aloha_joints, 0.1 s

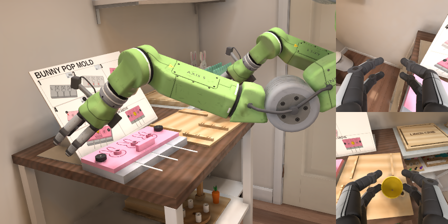R joints -15 -58 63 110 137 82 -90, 461 -177 118, 75 -12 -66, -16 -99 1, 42, tips 18 -29 146, 18 29 147, -18 31 147, -18 -31 147. L joints 20 -27 75 64 21 -76 111, 601 391 125, 70 26 -67, 35 -94 -1, 37, tips 19 26 146, 18 -26 147, -18 -26 146, -18 26 146. Torso joints 738. Base. Camera 29 862 396, 51 -81 -30, -86 -51 -7
[0.353, -0.471, 1.315, 1.119, 0.367, -1.326, 1.940, 0.29, 0.019, 0.026, 0.146, 0.018, -0.026, 0.147, -0.018, -0.026, 0.146, -0.018, 0.026, 0.146, -0.262, -1.013, 1.093, 1.913, 2.393, 1.425, -1.575, 0.33, 0.018, -0.029, 0.146, 0.018, 0.029, 0.147, -0.018, 0.031, 0.147, -0.018, -0.031, 0.147, 0.738, 0.000, 0.000, 0.000]

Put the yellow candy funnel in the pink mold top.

[0.354, -0.470, 1.314, 1.119, 0.368, -1.326, 1.940, 0.29, 0.019, 0.026, 0.147, 0.018, -0.027, 0.147, -0.018, -0.026, 0.146, -0.018, 0.026, 0.146, -0.376, -0.914, 1.152, 1.798, 2.367, 1.513, -1.612, 0.34, 0.018, -0.029, 0.146, 0.018, 0.030, 0.146, -0.018, 0.029, 0.146, -0.018, -0.028, 0.147, 0.738, 0.000, 0.000, 0.000]
